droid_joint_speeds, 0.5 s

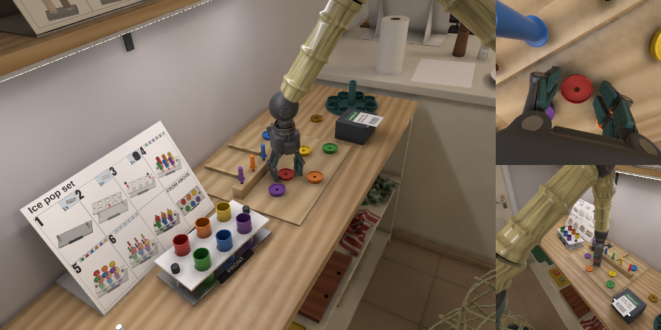R joints 133 13 8 106 -28 -31 79, 728 -247 889, 0 0 -100, -84 -53 0, 69. Torso joints 646. Base. Camera 493 711 1616, 29 -76 -58, -95 -30 -8

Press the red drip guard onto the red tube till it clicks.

[0.00, 0.00, 0.00, 0.00, 0.00, 0.00, 0.00, 0.64, 0.000, 0.000, 0.000, 0.000]
